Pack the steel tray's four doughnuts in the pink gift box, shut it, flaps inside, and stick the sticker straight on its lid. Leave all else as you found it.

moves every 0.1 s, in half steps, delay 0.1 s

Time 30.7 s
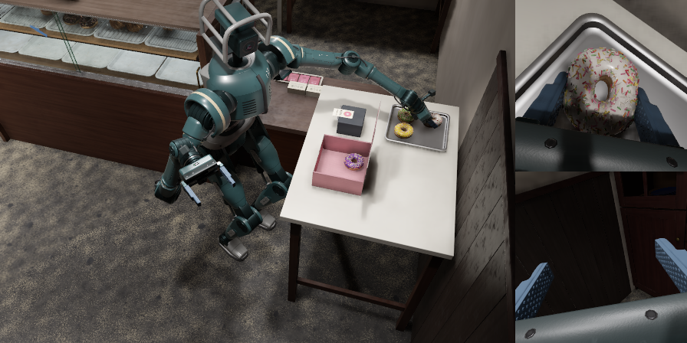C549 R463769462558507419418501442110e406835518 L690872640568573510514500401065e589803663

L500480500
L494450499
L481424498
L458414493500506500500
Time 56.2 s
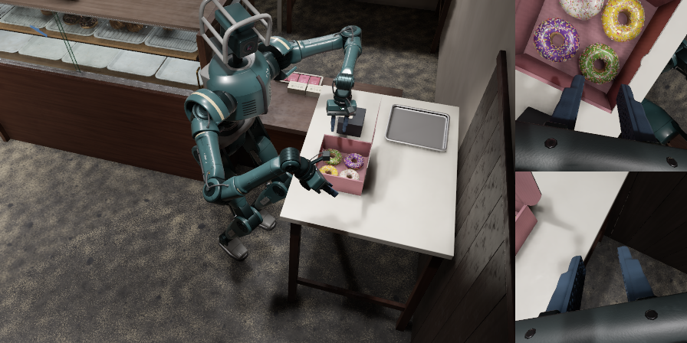C549 R555803489563577505536477410036e462804493 L572828586494598480400496508036e589777672

R513502505501470524500 L504458501490538500500
R513502503501470524500 L504458501492538502500
R511504504499470525500 L505460503492538502500e498490509
R511504502499472525500 L505458503490538500500e497490507
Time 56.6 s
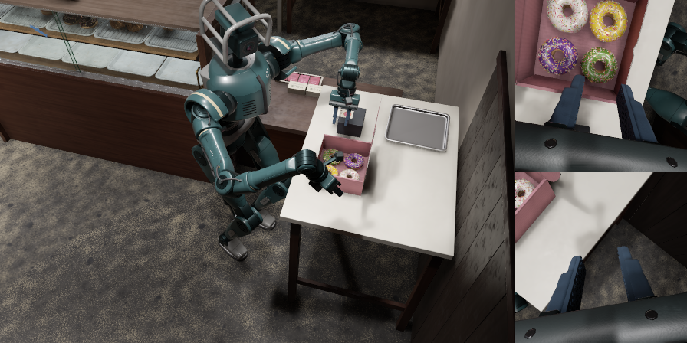C549 R557803489548586517556485418036e470798495 L573820587488596476405496531036e589777674

R511502502501472522500 L505460503490536500500e497492507
R511502502501472522500 L503464503492536500500
R508500500500478518500 L504470501494528501500
R504500501499486513500 L502480502496518501500
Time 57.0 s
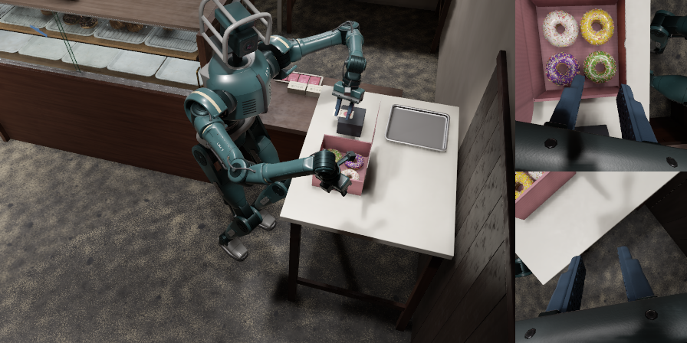C549 R560804490529592525573496432036e482788500 L574812587481595474417499556036e588775675

R500500500499494506500 L500490502498508500500
hold
hold
L500500500500500500500
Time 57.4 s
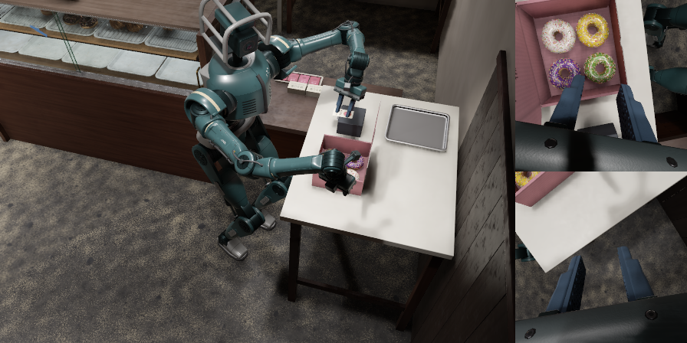C549 R560804490521594526578500437036e486784503 L574809588479594473422500563036e588775675

hold
B502495506
B504488516
B507479528
B509473536
B510470540
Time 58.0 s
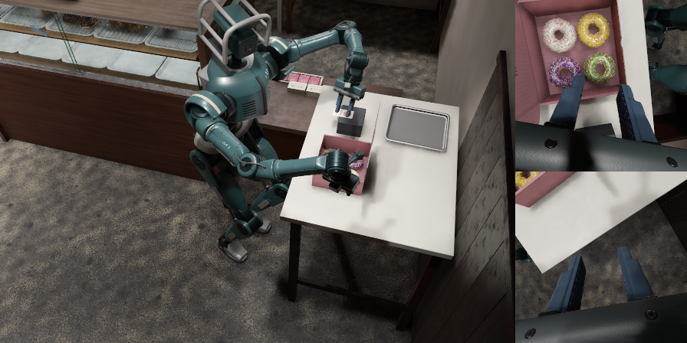C549 R564804490520594527580500440036e489784499 L574809588480594472420500559036e584775676

B510471539
B509474535
B507480527
B504488516
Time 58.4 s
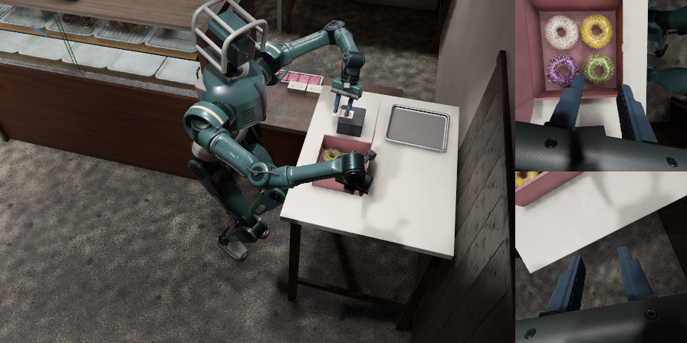C549 R573804489517594529586500450036e498784490 L572809587483594470413500550036e573775676

B500497510
B494502517
L500500502 B487504535
B482503551
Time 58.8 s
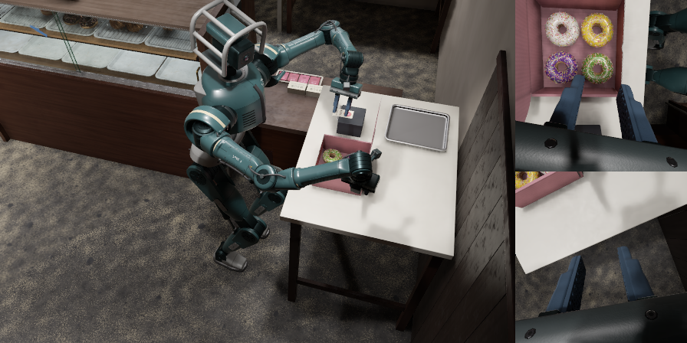C549 R578804491516594530589500454036e502784489 L572809590484594470411500546036e568775679

B481503557
R500500500 B483502553
B487502540
B493501521
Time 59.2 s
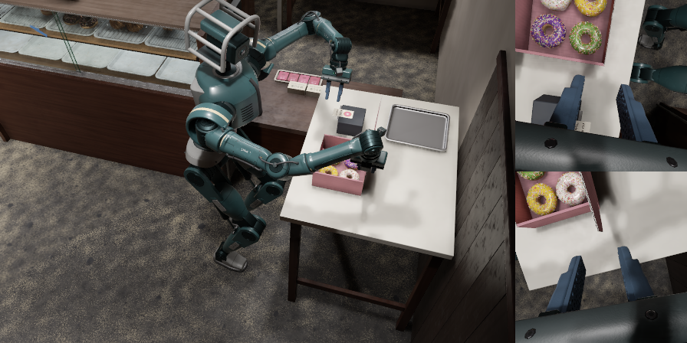C549 R586804515511594532595500468036e513784501 L566809611489594467405500532036e549775698

hold
hold
hold
hold
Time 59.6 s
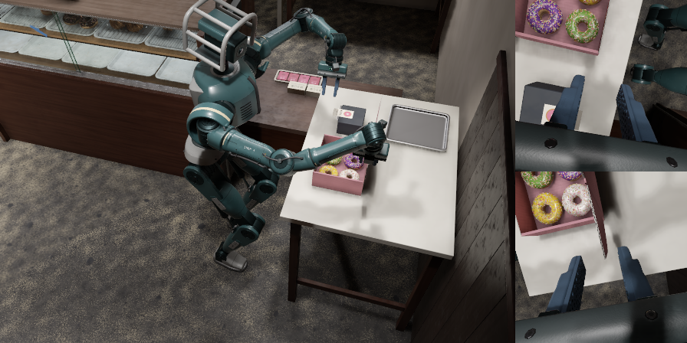C549 R588804520510594533596500471036e515784504 L564809616490594467404500528036e543775703

hold
hold
L516498497
L534494495
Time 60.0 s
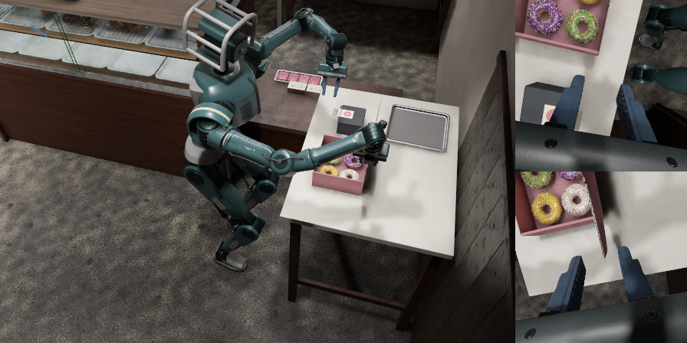C549 R588804520510594533596500471036e515784504 L564809616490594467404500528036e544775703

L561488491
L585484486
L599484483
L603484482
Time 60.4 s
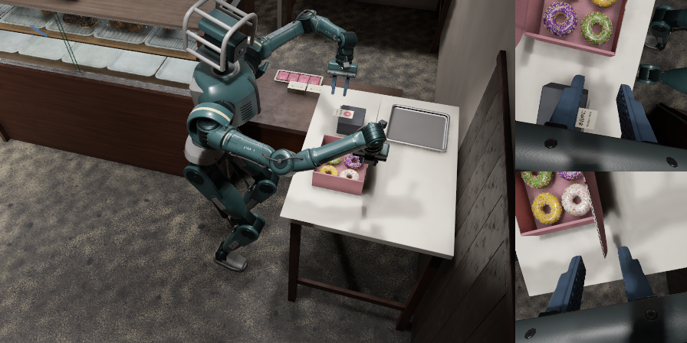C549 R588804521510594533596500471036e515784504 L576807614490594467404500529036e547774697

L604486480
L604490478
L601494474
L595498476
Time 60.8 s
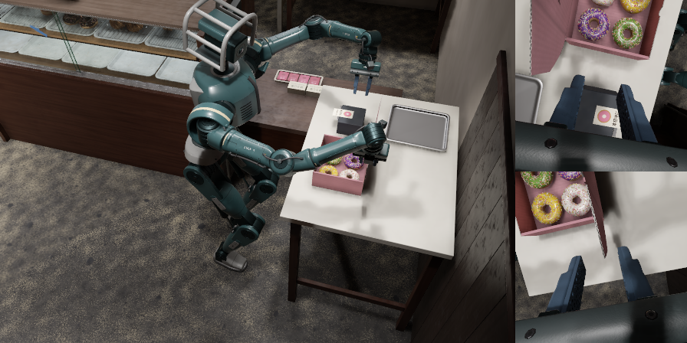C549 R588804521510594532596500471036e515784504 L597804610490594467404500529036e554773682

L573500480
L548502486
L525500493
hold
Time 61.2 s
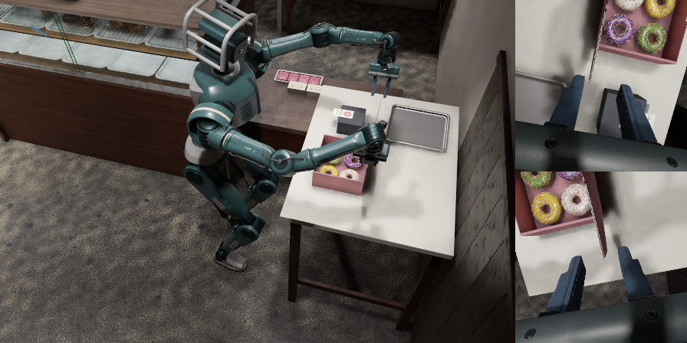C549 R588804520510594533596500471036e515784504 L612804607490594467404500529036e558771666

hold
L500500502500500500500
hold
hold
